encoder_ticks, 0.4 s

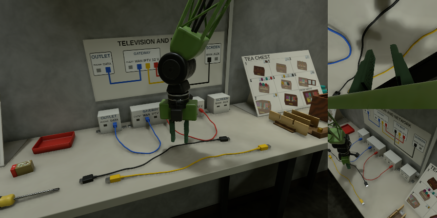R joints -8 41 108 0 30 78, 817 107 47, 1 0 -100, -94 -35 0, 32. Torso joints 597. Base. Camera 549 554 361, 55 -76 -35, -82 -57 -6
1956,2520,3281,2045,2388,2932,32,597,0,0,2048

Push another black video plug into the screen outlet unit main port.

2009,2497,3355,2046,2341,3254,32,597,0,0,2048
